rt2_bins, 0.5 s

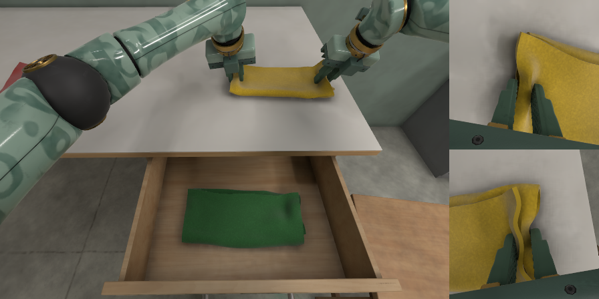R 718 -270 821, 33 18 -93, 2 -98 -19, 17. L 729 -32 822, 35 -17 -92, -5 -98 17, 18. Base. Head 0 54. Camera 234 0 1164, 58 0 -81, 0 -100 0

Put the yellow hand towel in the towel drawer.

0 128 128 127 129 127 129 237 128 128 128 129 127 127 232 128 128 128 128 128
